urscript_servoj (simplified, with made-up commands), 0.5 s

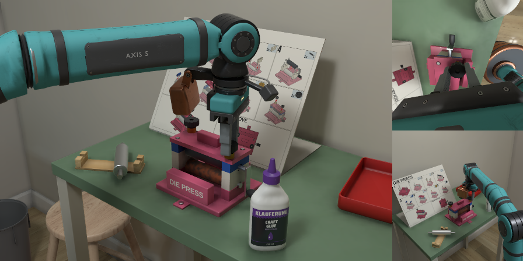R joints 41 7 83 0 90 -135, 566 -439 142, 0 0 -100, -100 -7 0, 34. Camera -274 -767 578, 82 40 -41, 43 -90 -1
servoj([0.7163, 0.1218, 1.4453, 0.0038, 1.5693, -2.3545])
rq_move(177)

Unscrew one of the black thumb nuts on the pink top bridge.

servoj([0.7174, 0.1235, 1.4424, 0.0043, 1.5739, -2.9225])
rq_move(200)
